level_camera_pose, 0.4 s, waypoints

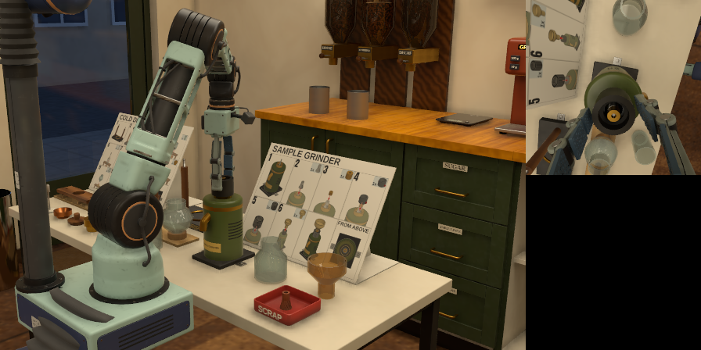R -102 437 1594, 0 100 0, -31 0 -95, 67. Base. Camera 656, 0 26 97, 100 0 0
R474609649500600500469500405067 B500500500

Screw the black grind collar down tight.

R474609649500600500469500405049
